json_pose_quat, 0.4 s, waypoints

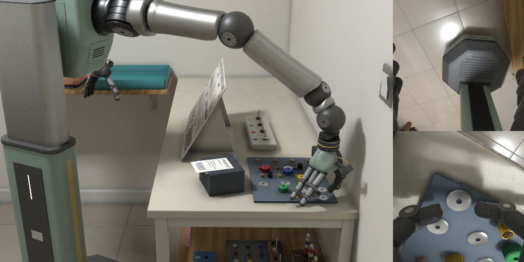R 112 -854 22, 1 -1 -100, -83 56 -1, 31, tips 0 -25 129, 23 103 129, 0 24 130, -23 99 132. L 454 171 90, 0 0 -100, 0 -100 0, 126, tips 0 76 145, 23 -74 147, 0 -74 147, -23 -74 147. Base. Camera -1171 -1075 721, 83 41 -37, 44 -90 -1
{"right": {"position": [0.112, -0.854, 0.022], "rotation": [0.001, -0.467, 0.884, -0.004], "gripper": 0.031, "thumb": [0.000, -0.025, 0.129], "index": [0.023, 0.103, 0.129], "middle": [0.000, 0.024, 0.130], "ring": [-0.023, 0.099, 0.132]}, "left": {"position": [0.454, 0.171, 0.090], "rotation": [0.000, -1.000, 0.000, 0.001], "gripper": 0.126, "thumb": [0.000, 0.076, 0.145], "index": [0.023, -0.074, 0.147], "middle": [0.000, -0.074, 0.147], "ring": [-0.023, -0.074, 0.147]}, "base": [0.000, 0.000, 0.000]}

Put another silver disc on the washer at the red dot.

{"right": {"position": [0.112, -0.854, 0.007], "index": [0.023, 0.102, 0.129], "ring": [-0.023, 0.103, 0.128]}, "left": {"position": [0.454, 0.170, 0.090]}}
